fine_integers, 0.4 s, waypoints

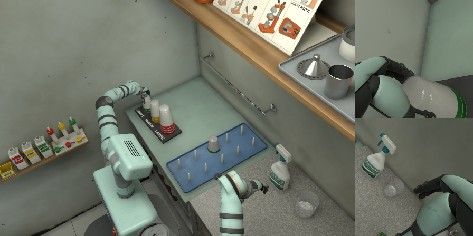R 410 -298 439, 0 0 -100, 100 0 0, 81, tips 13 -10 103, 18 89 104, 3 90 105. L 416 751 106, 0 0 -100, -75 -66 0, 50, tips 12 -7 104, 18 -70 106, 4 -69 105. Base. Camera 4 -737 1478, 26 64 -72, 87 -48 -12
41026,-29767,43907,-22170,-22202,2,8060,1261,-1033,10330,1784,8898,10428,339,8962,10528,41600,75057,10643,-28601,12971,29,4973,1216,-688,10445,1767,-6978,10560,357,-6865,10546,0,0,0

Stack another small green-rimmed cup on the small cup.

41080,-29624,43936,-22169,-22201,4,8060,1258,-1031,10331,1785,8896,10429,337,8961,10529,41634,75015,12586,-28629,12980,41,5770,1212,-246,10444,1771,-7553,10561,355,-7491,10545,-1,5,-2
